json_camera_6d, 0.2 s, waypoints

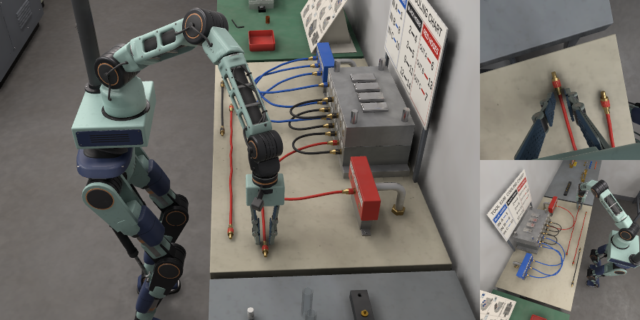R 65 202 1478, 2 84 54, -100 2 0, 24. Base. Camera 1095, -3 -79 -61
{"arm": {"position": [0.065, 0.202, 1.478], "rotation": [0.009, 0.545, -0.838, -1.000, 0.022, 0.003], "gripper": 0.024}, "base": [0.000, 0.000, 0.000]}

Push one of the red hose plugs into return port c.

{"arm": {"position": [0.066, 0.205, 1.481], "rotation": [0.010, 0.543, -0.840, -1.000, 0.024, 0.004], "gripper": 0.024}, "base": [0.000, 0.000, 0.000]}
